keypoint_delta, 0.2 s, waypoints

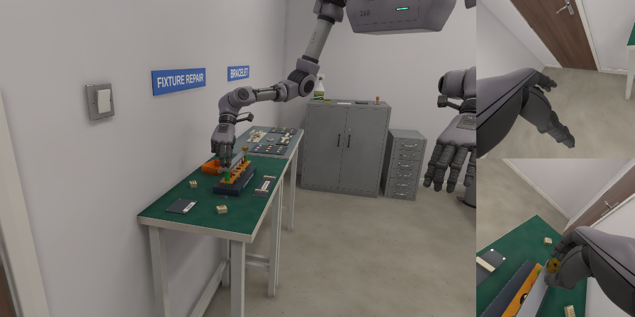R -34 352 1065, 0 100 0, -20 0 -98, 37, tips 15 20 125, 23 72 125, 5 72 125, -11 40 66, -27 38 60. L 443 235 622, 0 100 0, 78 0 62, 96, tips 15 12 123, 26 -105 124, 5 -106 125, -16 -106 122, -40 -102 103. Base. Camera 476, 0 30 95, 100 -1 0

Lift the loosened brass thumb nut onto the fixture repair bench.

R500500500499500496501500505t500503500i500499500m500498500r500500499l500500499 L500500500 B500500500
